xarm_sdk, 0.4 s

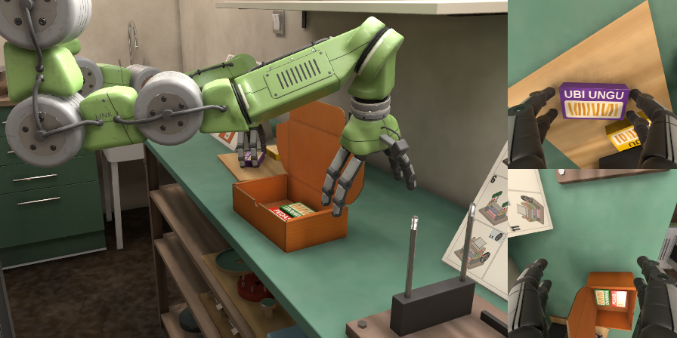R 562 -300 151, 17 16 -97, -99 4 -16, 126, tips 18 -74 147, 18 74 146, -18 74 147, -18 -74 146. L 617 327 29, 8 -6 -99, 59 81 0, 110, tips 19 63 147, 18 -63 147, -18 -63 147, -18 63 146. Base. Camera 62 -959 470, 38 87 -32, 92 -40 -1
right.set_servo_cartesian([562.3, -300.4, 150.5, -170.4, 9.4, -90.5])
right.set_gripper_position(850)
right.move_thumb(18.2, -74.4, 146.7)
right.move_index(18.4, 74.3, 146.4)
right.move_middle(-18.4, 73.7, 146.8)
right.move_ring(-18.4, -74.1, 146.5)
left.set_servo_cartesian([616.6, 327.0, 28.7, 179.9, 5.9, 144.0])
left.set_gripper_position(741)
left.move_thumb(18.7, 62.9, 147.1)
left.move_index(18.4, -63.0, 146.9)
left.move_middle(-18.4, -63.0, 147.0)
left.move_ring(-18.4, 62.9, 146.4)
base.move(0.0, 0.0, 0.0)

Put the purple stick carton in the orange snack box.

right.set_servo_cartesian([562.5, -300.3, 150.5, -170.5, 9.4, -90.5])
right.move_thumb(18.2, -73.7, 146.8)
right.move_index(18.4, 74.2, 146.5)
right.move_middle(-18.4, 74.4, 146.9)
right.move_ring(-18.4, -74.0, 146.5)
left.set_servo_cartesian([616.7, 327.4, 28.3, 179.9, 5.9, 144.0])
left.set_gripper_position(581)
left.move_thumb(18.7, 50.4, 147.1)
left.move_index(18.4, -50.5, 146.9)
left.move_middle(-18.4, -50.5, 147.0)
left.move_ring(-18.4, 49.7, 146.7)
base.move(-0.2, 0.0, 0.0)
